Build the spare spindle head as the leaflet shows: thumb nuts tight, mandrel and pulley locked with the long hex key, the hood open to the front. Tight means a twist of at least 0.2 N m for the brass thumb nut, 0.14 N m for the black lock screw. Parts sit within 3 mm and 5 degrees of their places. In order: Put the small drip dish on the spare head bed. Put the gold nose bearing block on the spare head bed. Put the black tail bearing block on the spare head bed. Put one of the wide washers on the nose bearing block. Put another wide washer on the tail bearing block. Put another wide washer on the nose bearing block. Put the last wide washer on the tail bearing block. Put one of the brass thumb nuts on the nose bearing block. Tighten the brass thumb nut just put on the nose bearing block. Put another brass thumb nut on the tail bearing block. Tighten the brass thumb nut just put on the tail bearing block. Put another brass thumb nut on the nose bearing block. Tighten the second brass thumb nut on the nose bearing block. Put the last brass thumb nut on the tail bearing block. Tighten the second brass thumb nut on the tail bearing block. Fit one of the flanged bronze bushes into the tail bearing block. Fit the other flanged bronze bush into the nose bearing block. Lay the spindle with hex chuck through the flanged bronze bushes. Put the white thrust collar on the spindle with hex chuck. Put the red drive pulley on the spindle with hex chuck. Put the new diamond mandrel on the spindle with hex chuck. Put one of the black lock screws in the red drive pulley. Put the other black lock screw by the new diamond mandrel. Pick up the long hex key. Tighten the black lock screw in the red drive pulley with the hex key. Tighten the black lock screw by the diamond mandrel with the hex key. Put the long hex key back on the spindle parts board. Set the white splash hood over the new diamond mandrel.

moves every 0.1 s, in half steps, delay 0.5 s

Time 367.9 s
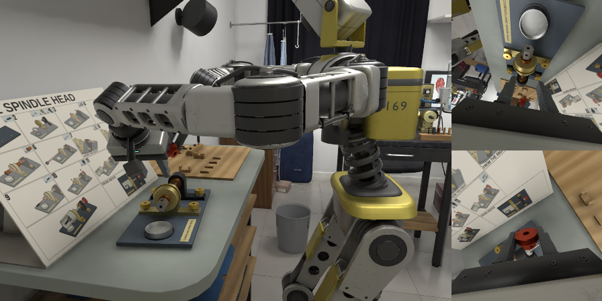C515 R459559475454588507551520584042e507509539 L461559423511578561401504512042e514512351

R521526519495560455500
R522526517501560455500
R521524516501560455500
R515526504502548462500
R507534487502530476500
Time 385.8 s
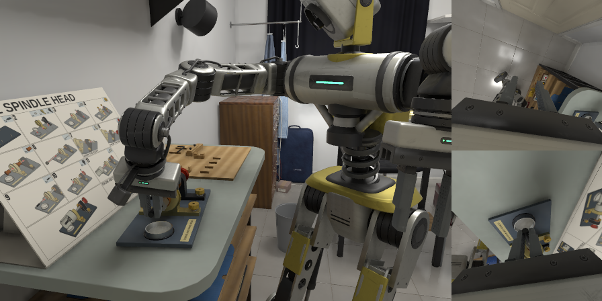C515 R462573405492589544401487508011e483508449 L560550343488599491401489512037e638507340

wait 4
R500500506
R501500510
hold
hold
hold
R500500503
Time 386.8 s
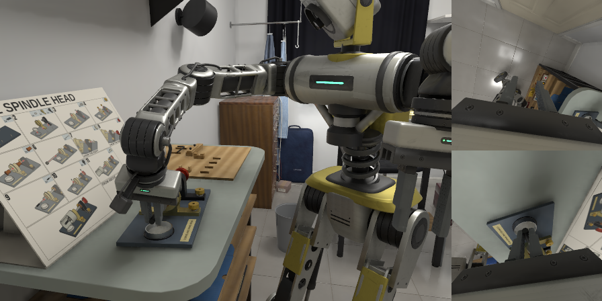C515 R462576405492590544401487508011e482510450 L560550343488599491401489512037e638507340

R500500506
R500498506
R501500504
R501500504
R501500507
R501500510
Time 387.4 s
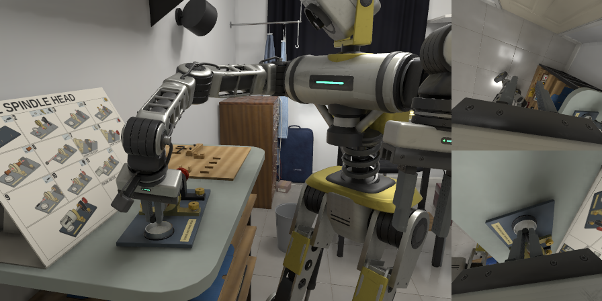C515 R462576406492590544401487508011e481510451 L560550343488599491401489512037e638507340

R500502511
R500500511
R500500511
R500500511
R501500510
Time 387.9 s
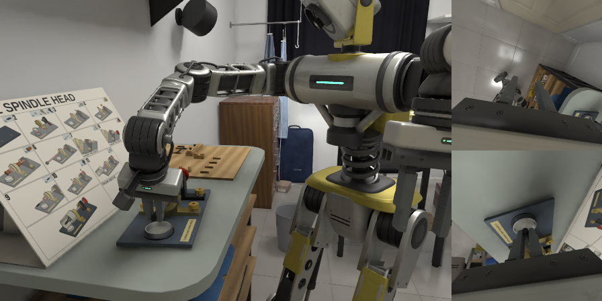C515 R463576408491590544401487508011e480509453 L560550343488599491401489512037e638507340

R501500510
R500500511
R500500508
R500502508
hold
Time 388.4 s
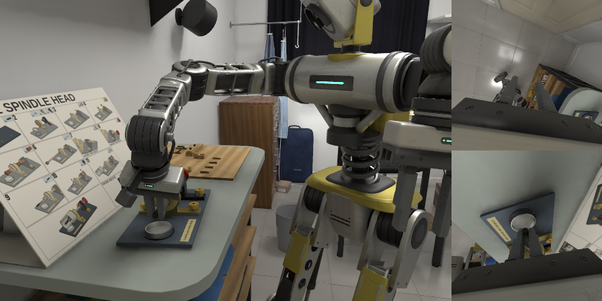C515 R463576411492589544401487508011e478508456 L560550343488599491401489512037e638507340

R500500500500500500500
R499500501
hold
R500502503503500500500
hold
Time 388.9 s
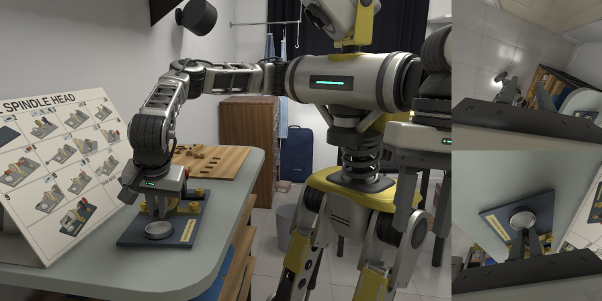C515 R463576412491590543401487508011e476507458 L560550343488599491401489512037e638507340

hold
R500502503500500500511
hold
hold
hold
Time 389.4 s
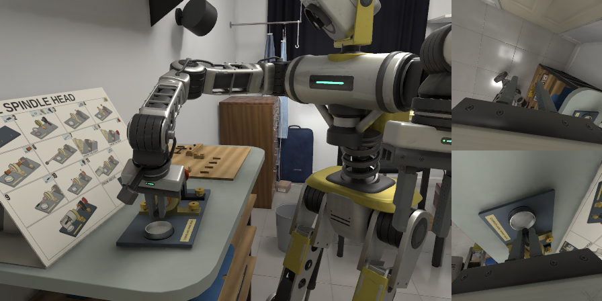C515 R463576412491590543401487508011e476508458 L560550343488599491401489512037e638507340

R500496497
R502476490
R505450479
R505424479
R502408487
R501418496e510446496
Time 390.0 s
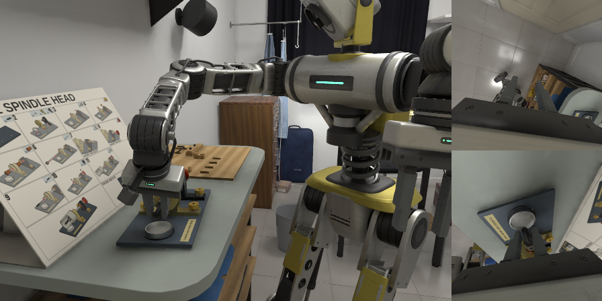C515 R463576413491590543401487508022e476508458 L560550343488599491401489512037e638507340

R501442499e511454495
R500470500503500500500
R499490501
hold
R500500500
